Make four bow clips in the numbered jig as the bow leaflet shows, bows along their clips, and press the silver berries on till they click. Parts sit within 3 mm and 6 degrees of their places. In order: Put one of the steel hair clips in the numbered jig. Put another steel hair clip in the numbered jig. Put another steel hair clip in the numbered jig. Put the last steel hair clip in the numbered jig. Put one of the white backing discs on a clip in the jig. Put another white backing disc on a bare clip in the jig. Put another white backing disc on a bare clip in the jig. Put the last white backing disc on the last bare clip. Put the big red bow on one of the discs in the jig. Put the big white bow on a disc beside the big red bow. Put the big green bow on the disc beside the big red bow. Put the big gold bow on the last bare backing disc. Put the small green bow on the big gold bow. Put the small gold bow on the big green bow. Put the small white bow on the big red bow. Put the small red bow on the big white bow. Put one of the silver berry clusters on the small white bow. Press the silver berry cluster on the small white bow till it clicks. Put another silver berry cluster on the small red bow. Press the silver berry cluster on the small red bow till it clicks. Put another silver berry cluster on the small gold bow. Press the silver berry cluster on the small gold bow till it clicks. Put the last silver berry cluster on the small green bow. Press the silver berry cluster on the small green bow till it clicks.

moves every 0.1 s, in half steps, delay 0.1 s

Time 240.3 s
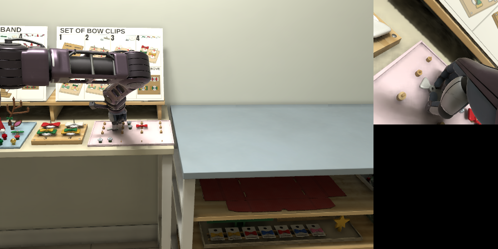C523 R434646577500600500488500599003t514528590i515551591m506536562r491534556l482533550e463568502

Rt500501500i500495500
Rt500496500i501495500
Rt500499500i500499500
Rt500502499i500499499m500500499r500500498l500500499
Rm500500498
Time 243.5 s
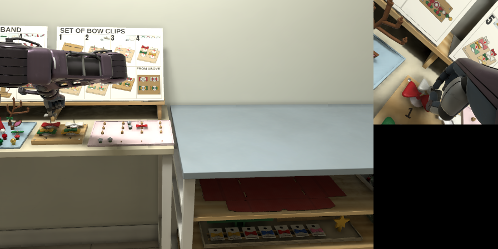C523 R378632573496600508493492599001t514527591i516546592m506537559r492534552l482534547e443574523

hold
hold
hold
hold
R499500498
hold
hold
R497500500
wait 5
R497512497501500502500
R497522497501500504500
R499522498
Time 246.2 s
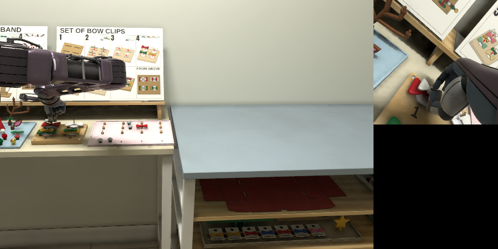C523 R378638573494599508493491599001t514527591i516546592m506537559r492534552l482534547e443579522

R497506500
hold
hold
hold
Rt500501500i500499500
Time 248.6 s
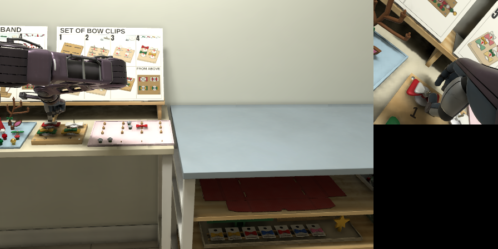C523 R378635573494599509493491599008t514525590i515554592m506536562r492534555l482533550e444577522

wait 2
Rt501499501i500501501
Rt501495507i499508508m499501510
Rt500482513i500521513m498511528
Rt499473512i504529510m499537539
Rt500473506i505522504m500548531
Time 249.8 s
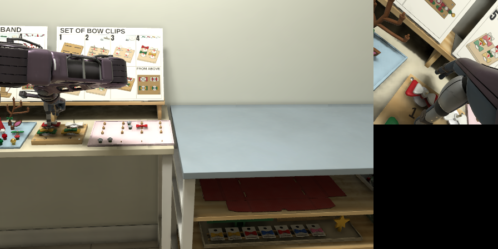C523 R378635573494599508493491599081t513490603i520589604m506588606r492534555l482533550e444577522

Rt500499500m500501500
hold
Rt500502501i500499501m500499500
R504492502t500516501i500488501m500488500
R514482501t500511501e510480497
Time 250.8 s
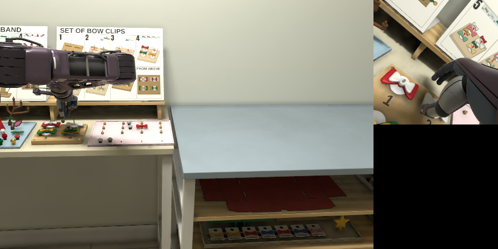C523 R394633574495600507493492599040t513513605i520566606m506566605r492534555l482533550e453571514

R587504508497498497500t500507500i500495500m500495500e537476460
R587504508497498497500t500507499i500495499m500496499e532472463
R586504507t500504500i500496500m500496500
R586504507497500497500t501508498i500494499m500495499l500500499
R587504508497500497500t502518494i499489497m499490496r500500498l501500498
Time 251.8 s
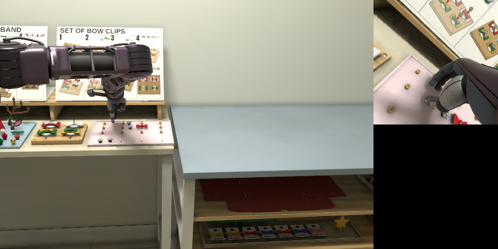C523 R438636579498600502491498600020t513523604i520556605m505556605r492534555l482533550e464561500

R584502508497500497500
R578504506
R568502507
R553502505499500498500
R541502503
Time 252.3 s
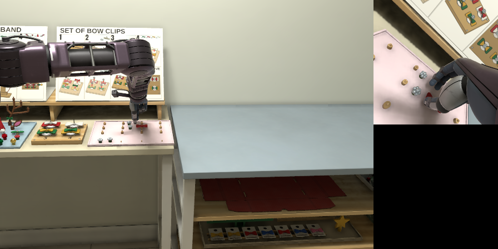C523 R456637581499600500491500600021t513522605i520556605m505557605r492534555l482533550e465560500

R524500501
hold
hold
hold
hold
hold
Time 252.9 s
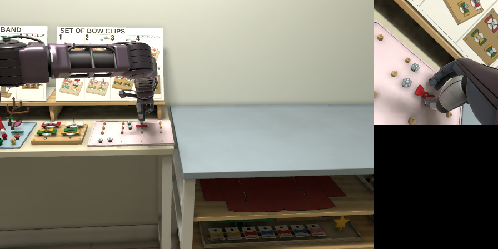C523 R460637581500600500491500600021t513522605i520556605m505556605r492534556l482533550e465562500

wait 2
R497512500
R497524500
R499528498
R499520498
hold
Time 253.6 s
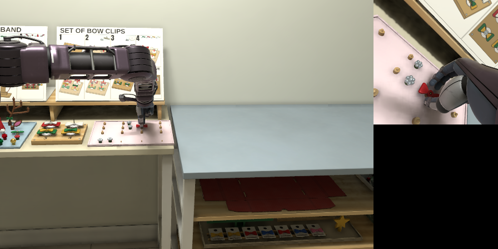C523 R460642581500600500491500600021t513522605i520556605m505556605r492534556l482533550e464565501

hold
hold
Rt500506500i500495500m500495500
hold
Ri500495500m500494500
Rt500505500i500495500m500494500
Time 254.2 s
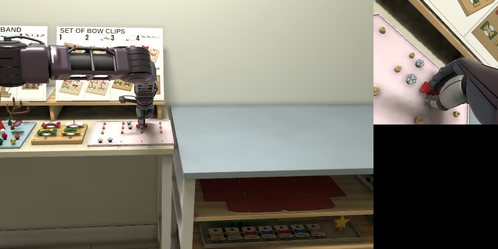C523 R460642581500600500491500600011t513527605i520551605m505552606r492534555l482533550e464565501

Rt500505500i500495500m500494500
Rt500501500i500498500m500499500
Rt500504498i500499499m500499498r500500499l501500499
Rr500500498
R499494498m500498499l500500498
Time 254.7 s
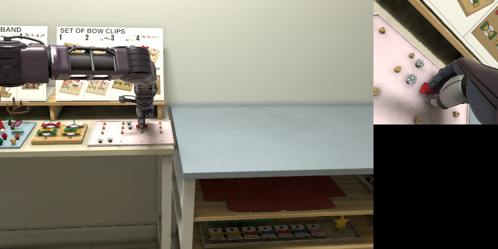C523 R460642581500600500491500600009t513528605i520549605m506550605r492534555l482533549e464565501

R499482498r500500498
R497474500
R496470498
R497478497
R499486498
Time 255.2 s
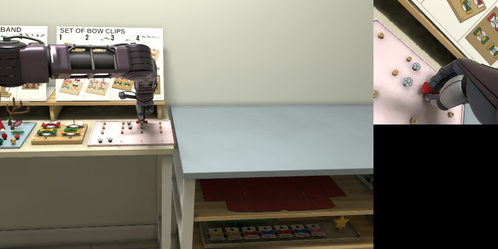C523 R460637581500600500491500600009t513528604i520550605m506550606r492534553l482533548e465562499

hold
R497498500
Re500496503
hold
hold
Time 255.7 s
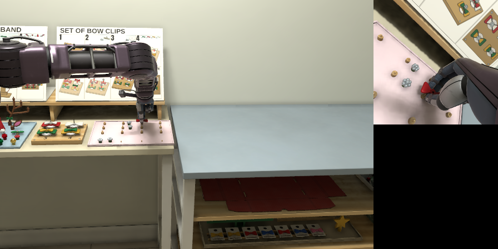C523 R460637581500600500491500600009t513528604i520550605m506550606r492534553l482533548e465561500

hold
R473496496
R445492493502500499500e500490497
R414486490504500499500e504492492
R399486487506502498500
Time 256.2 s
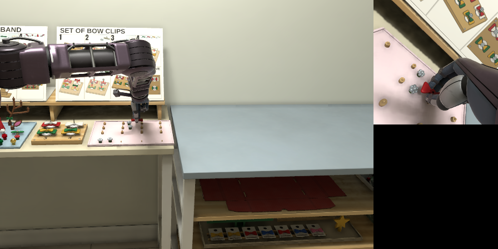C523 R451635580500600501491499600009t513528604i520550605m506550606r492534553l482533548e465560499

R388486486507504499500
R386484488507504499500
R383484487509504498500
R383484487509504498500
R385484486507504499500e476518538
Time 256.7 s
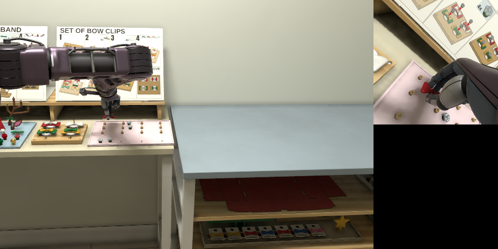C523 R423632577502600508494493600009t513528604i520550605m506550606r492534553l482533548e463565502

R388484486507504499500
R395484488507502499500t501503500m499497499l501501499
R409490490506502501500
R431494492
R454502494502500499500
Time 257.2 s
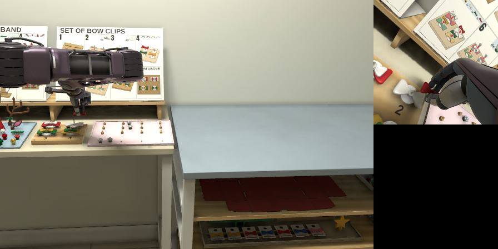C523 R400629574502599512496488599009t513528605i520550605m505549606r492534553l482534547e456569512

R475502498
hold
hold
R499500498
hold
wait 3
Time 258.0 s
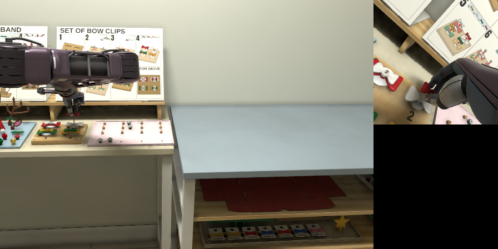C523 R397629574503599513496487599009t513528605i520550605m505549606r492534553l482534547e454570514

hold
R497506500494498502500t499504499m500499499
R498514501487494503500e498490504
R498518501487492503500e497492505
R498518501491494502500e498494504
R500516500
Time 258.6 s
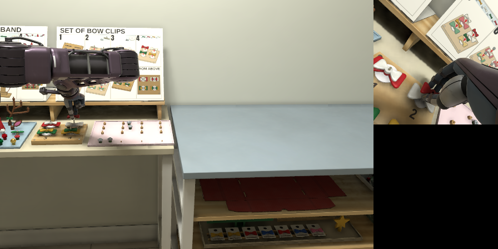C523 R397633574501600505492495600009t512528605i520550605m505550605r492534553l482534547e454569515

R500510503
R500506503
R500506503
hold
R499504498
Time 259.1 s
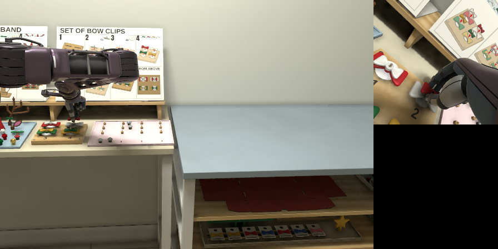C523 R397634575500600505492495600009t513528605i520549605m505550605r492534553l482534547e453570515

hold
hold
hold
R499490498
R499480498
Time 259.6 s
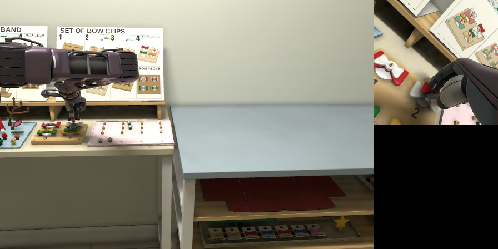C523 R397634575500600505492495600009t513528605i520549605m505550605r492534553l482534547e454570515

R497472500
R497472500
R497480500
hold
hold
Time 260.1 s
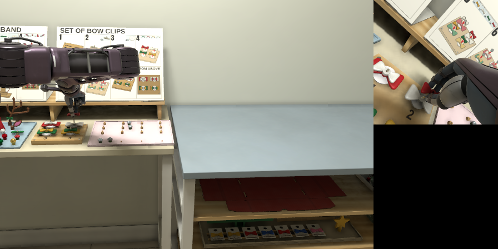C523 R397629575500600505492495600009t513528605i520549605m505550605r492534553l482534547e454567514

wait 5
R497508497501504502500
R496516495504506505500
R495518494505506503500
R496516495504504502500
R496514498
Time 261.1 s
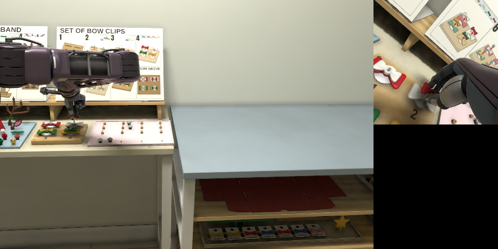C523 R397632574499600507496492600009t513528605i520549605m505550605r492534553l482534547e454571514

R498510501
R500508503
R501506502
R500506500
R499504498
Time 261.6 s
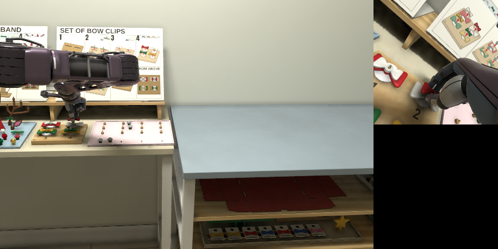C523 R397635574498600508496492600009t513528605i520549605m505550605r492534553l482534547e454572513

hold
hold
hold
R497506500
R496510498503502500500
R496508498
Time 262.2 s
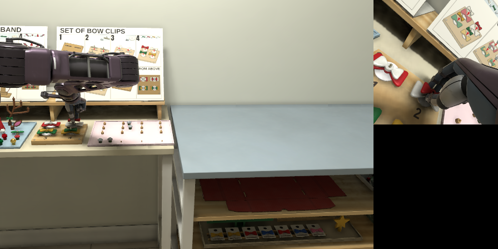C523 R397636574498600508496492600009t513528605i520549605m505550605r492534553l482534547e454574513

hold
hold
Rt500502499m500499500
Rt499500500i500499500m500499500
Rt500498500i500502500m500502500
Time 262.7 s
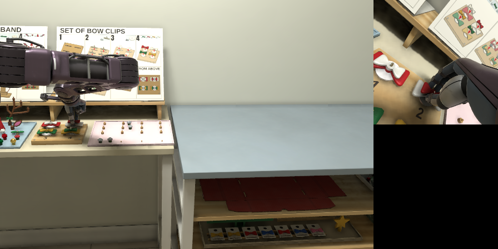C523 R397637574498600509497491600009t512528605i520549605m505550606r492534553l482534547e454574513

Rt500496500i500505500m500504500
Rt500495500i500507500m500506500r500500501l500500501
Ri500504500m500504500r500500502
Rt500498500l500499502
Rl500500501
